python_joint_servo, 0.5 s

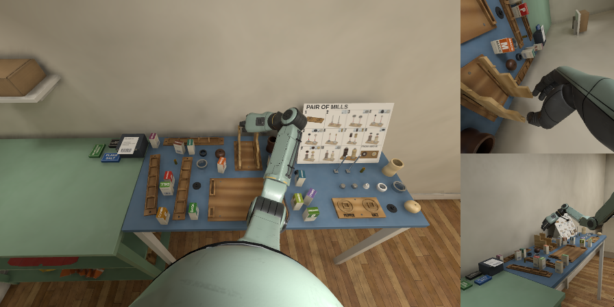R joints 16 37 76 47 -84 -112, 803 -51 186, 67 -1 -74, 3 100 1, 42, tips 20 25 149, 31 87 150, 8 87 150, -14 48 80. Torso joints 720. Base. Head 5 50. Camera 107 6 835, 64 5 -77, 8 -100 0
arm.servo_j([0.288, 0.645, 1.319, 0.816, -1.460, -1.955])
arm.gripper.move(0.042)
arm.move_thumb(0.020, 0.025, 0.149)
arm.move_index(0.031, 0.087, 0.150)
arm.move_middle(0.008, 0.087, 0.150)
arm.move_ring(-0.014, 0.048, 0.080)
torso.move(0.720)
base.move(0.000, 0.000, 0.000)
head.move(0.080, 0.879)

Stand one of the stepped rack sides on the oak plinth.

arm.servo_j([0.337, 0.696, 1.082, 0.908, -1.427, -2.246])
